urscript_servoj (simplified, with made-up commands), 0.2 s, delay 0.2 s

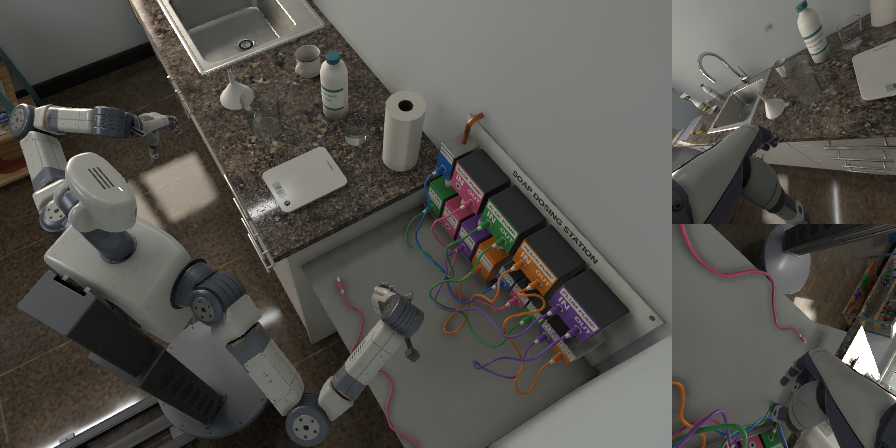R joints -36 52 68 110 94 -98 -143, 333 -570 145, 77 -18 -61, -26 78 -56, 16, tips 15 26 124, 15 69 125, 6 44 74, -10 40 66, -21 39 60. L joints 93 60 -60 140 79 -102 75, 402 199 272, 0 0 -100, -100 0 0, 96, tips 15 12 123, 21 -106 124, 4 -106 125, -13 -107 122, -28 -104 102. Torso joints 633. Base. Camera -152 -688 1375, 42 26 -87, 47 -88 -4
right: servoj([-0.6267, 0.9048, 1.1882, 1.9223, 1.6380, -1.7178, -2.4881])
right: rq_move(213)
right: set_thumb([0.015, 0.026, 0.124])
right: set_index([0.015, 0.069, 0.125])
right: set_middle([0.006, 0.044, 0.074])
right: set_ring([-0.010, 0.040, 0.066])
right: set_little([-0.021, 0.039, 0.060])
left: servoj([1.6233, 1.0437, -1.0435, 2.4433, 1.3849, -1.7887, 1.3028])
left: rq_move(0)
left: set_thumb([0.015, 0.012, 0.123])
left: set_index([0.021, -0.106, 0.124])
left: set_middle([0.004, -0.106, 0.125])
left: set_ring([-0.013, -0.107, 0.122])
left: set_little([-0.028, -0.104, 0.102])
set_torso([0.633])
set_base([0.000, 0.000, 0.0000])

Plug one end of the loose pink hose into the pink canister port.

right: servoj([-0.5822, 0.8979, 0.9321, 1.9074, 1.9304, -1.7603, -2.4842])
right: rq_move(214)
right: set_thumb([0.014, 0.026, 0.124])
right: set_index([0.015, 0.068, 0.125])
left: servoj([1.6218, 1.0447, -1.0440, 2.4438, 1.3835, -1.7871, 1.3025])
set_base([0.000, 0.000, -0.0002])
